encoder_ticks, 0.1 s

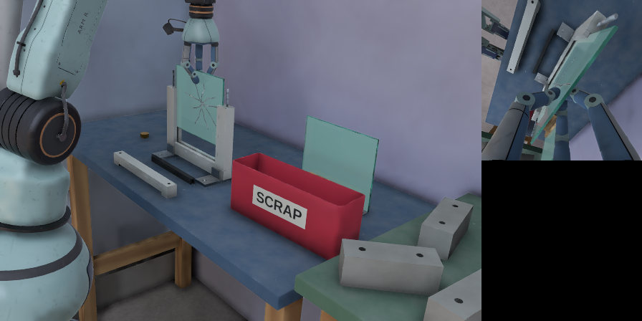R joints -37 9 92 -7 70 25, 377 269 239, 1 1 -100, 97 25 1, 0, tips 0 -10 146, 5 4 146, -5 4 146. Torso joints 146. Base. Camera -85 -907 512, 42 83 -36, 90 -43 5
1626,2151,3093,1966,2839,2327,0,0,-10,146,5,4,146,-5,4,146,146,0,0,2048

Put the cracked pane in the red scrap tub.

1617,2136,3032,1968,2916,2326,14,0,8,135,-16,-9,129,16,-10,129,146,0,0,2048
